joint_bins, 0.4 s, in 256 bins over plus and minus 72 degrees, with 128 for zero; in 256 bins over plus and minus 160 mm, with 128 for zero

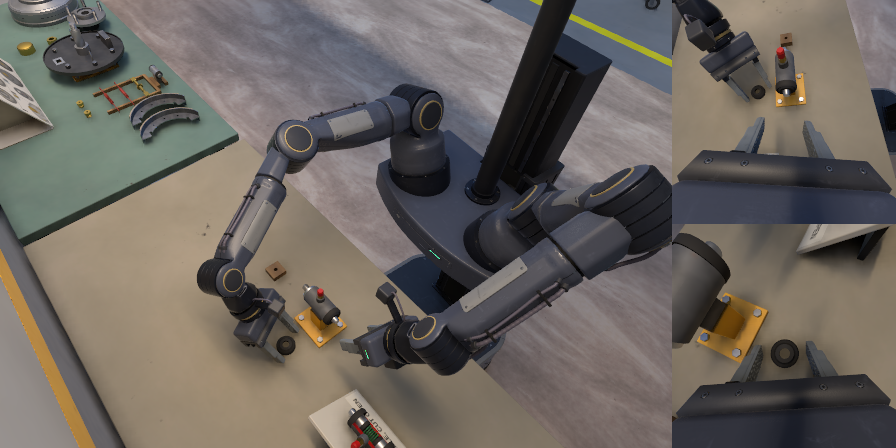R joints 0 83 40 39 -30 80 -98, 588 48 17, -30 44 -85, 83 56 0, 62. L joints 15 28 8 102 20 46 61, 488 165 133, 15 -59 -79, -98 3 -21, 55. Torso joints 527. Base. Camera 751 431 946, -37 -50 -79, -82 57 2

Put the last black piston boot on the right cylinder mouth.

128 128 128 128 128 128 128 64 128 128 128 128 128 128 128 127 128 128 128 128
